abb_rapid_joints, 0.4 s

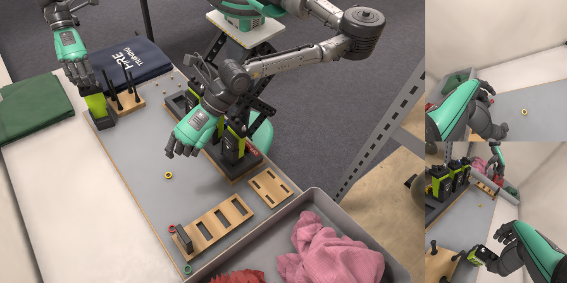R joints 85 5 -62 43 91 -76 -48, 610 39 229, -1 -1 -100, 16 99 -1, 48, tips 15 16 124, 21 78 126, 4 79 125, -12 79 122, -28 81 109. L joints 104 89 -101 103 81 -49 39, 512 423 217, 8 -26 -96, -96 -28 0, 45, tips 15 -5 122, 15 -88 123, 7 -43 74, -10 -40 66, -21 -39 60. Torso joints 290. Base. Camera 698 825 786, -35 -51 -79, -82 57 0
T_ROB_R: MoveAbsJ [85.2,5.0,-62.1,42.9,90.7,-76.4,-48.2], vmax, fine, tool0;
T_ROB_R: g_MoveTo 47.7;
T_ROB_R: Set_thumb [15.1,15.8,124.3];
T_ROB_R: Set_index [21.0,78.4,125.6];
T_ROB_R: Set_middle [4.1,78.6,125.3];
T_ROB_R: Set_ring [-12.4,79.2,121.7];
T_ROB_R: Set_little [-27.6,81.2,109.0];
T_ROB_L: MoveAbsJ [103.5,88.9,-100.7,103.4,80.7,-49.4,39.5], vmax, fine, tool0;
T_ROB_L: g_MoveTo 45.2;
T_ROB_L: Set_thumb [15.2,-5.5,121.8];
T_ROB_L: Set_index [15.1,-88.0,122.7];
T_ROB_L: Set_middle [6.6,-43.3,74.2];
T_ROB_L: Set_ring [-10.0,-40.2,65.7];
T_ROB_L: Set_little [-21.5,-39.3,59.7];
Set_torso [289.6];
Set_base [0.0,0.0,0.0];

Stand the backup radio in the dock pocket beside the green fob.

T_ROB_R: MoveAbsJ [85.2,4.7,-62.1,42.3,90.8,-76.4,-48.6], vmax, fine, tool0;
T_ROB_R: g_MoveTo 48.1;
T_ROB_R: Set_thumb [15.2,15.4,124.4];
T_ROB_R: Set_index [20.9,78.6,125.6];
T_ROB_R: Set_middle [4.1,78.6,124.9];
T_ROB_R: Set_ring [-12.4,79.1,121.7];
T_ROB_R: Set_little [-27.6,81.2,108.9];
T_ROB_L: MoveAbsJ [107.5,75.6,-113.8,88.1,59.2,-54.7,85.4], vmax, fine, tool0;
T_ROB_L: g_MoveTo 45.5;
T_ROB_L: Set_thumb [14.7,-5.1,121.7];
T_ROB_L: Set_index [15.2,-87.8,122.8];
T_ROB_L: Set_middle [6.6,-43.2,73.6];
T_ROB_L: Set_ring [-10.0,-40.3,65.7];
T_ROB_L: Set_little [-21.3,-39.2,59.8];
Set_base [-0.1,0.1,0.0];
